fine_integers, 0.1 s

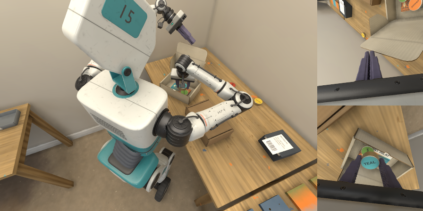R 432 -89 127, 34 9 -94, -27 96 0, 51. L 606 -49 326, 8 -77 -63, 13 63 -76, 2. Base. Camera -183 -330 794, 49 35 -80, 52 -85 -6
43170,-8923,12685,-3851,27551,653,5053,60561,-4894,32598,1250,27206,-12834,206,0,0,0

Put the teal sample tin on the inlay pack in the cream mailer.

45381,-3629,10384,-928,27748,233,4775,60562,-4878,32609,1243,27203,-12856,0,-2,-5,-1
